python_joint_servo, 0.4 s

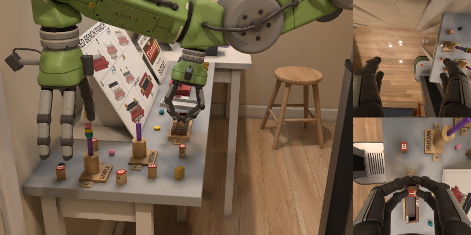R joints -7 -51 54 83 40 -90 32, 341 -110 64, 17 24 -96, 99 -2 16, 0, tips 18 -10 142, 18 5 141, -18 15 146, -18 -15 146. L joints 12 -7 62 55 126 141 -156, 508 288 207, 0 0 -100, 0 -100 0, 126, tips 18 74 147, 18 -74 147, -18 -74 147, -18 74 147. Torso joints 822. Base. Camera 275 968 542, 7 -91 -40, -100 -7 0
right.servo_j([-0.124, -0.884, 0.949, 1.454, 0.693, -1.579, 0.559])
right.gripper.move(0.000)
right.move_thumb(0.018, -0.010, 0.142)
right.move_index(0.018, 0.005, 0.141)
right.move_middle(-0.018, 0.015, 0.146)
right.move_ring(-0.018, -0.015, 0.146)
left.servo_j([0.208, -0.129, 1.077, 0.960, 2.192, 2.455, -2.728])
left.gripper.move(0.126)
left.move_thumb(0.018, 0.074, 0.147)
left.move_index(0.018, -0.074, 0.147)
left.move_middle(-0.018, -0.074, 0.147)
left.move_ring(-0.018, 0.074, 0.147)
torso.move(0.822)
base.move(0.000, 0.000, 0.000)

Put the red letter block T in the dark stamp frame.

right.servo_j([-0.109, -0.811, 0.976, 1.348, 0.757, -1.691, 0.610])
right.move_thumb(0.018, 0.007, 0.132)
right.move_index(0.018, -0.017, 0.125)
right.move_middle(-0.018, -0.020, 0.124)
right.move_ring(-0.018, 0.020, 0.124)
left.servo_j([0.208, -0.126, 1.075, 0.958, 2.193, 2.454, -2.727])
